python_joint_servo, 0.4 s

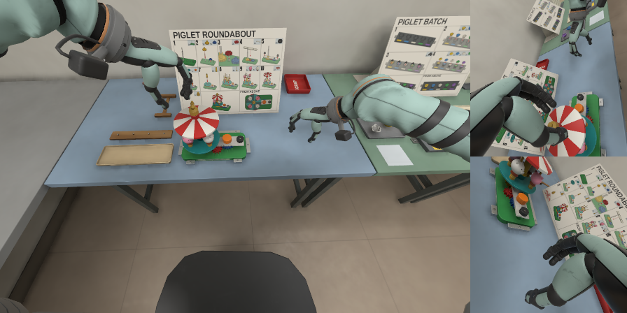R joints 61 73 -48 114 96 -65 27, 513 -195 122, 0 0 -100, 70 71 0, 51, tips 13 8 105, 20 71 105, 5 71 106. L joints 89 73 -44 124 119 -90 58, 443 126 305, 0 0 -100, -71 70 0, 32, tips 13 -17 104, 20 -61 105, 6 -62 105. Torso joints 192. Base. Head 1 46. Camera 170 3 518, 54 1 -84, 2 -100 0
right.servo_j([1.062, 1.266, -0.834, 1.985, 1.678, -1.135, 0.463])
right.gripper.move(0.051)
right.move_thumb(0.013, 0.008, 0.105)
right.move_index(0.020, 0.071, 0.105)
right.move_middle(0.005, 0.071, 0.106)
left.servo_j([1.553, 1.275, -0.762, 2.165, 2.082, -1.570, 1.006])
left.gripper.move(0.032)
left.move_thumb(0.013, -0.017, 0.104)
left.move_index(0.020, -0.061, 0.105)
left.move_middle(0.006, -0.062, 0.105)
torso.move(0.192)
base.move(0.000, 0.000, 0.000)
head.move(0.017, 0.803)

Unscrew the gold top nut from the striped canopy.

right.servo_j([1.063, 1.265, -0.834, 1.983, 1.678, -1.136, 0.462])
right.gripper.move(0.050)
right.move_thumb(0.012, 0.008, 0.105)
right.move_index(0.020, 0.070, 0.105)
left.servo_j([1.493, 1.240, -0.735, 2.094, 2.104, -1.549, 0.817])
left.gripper.move(0.035)
left.move_thumb(0.013, -0.016, 0.104)
left.move_index(0.020, -0.063, 0.105)
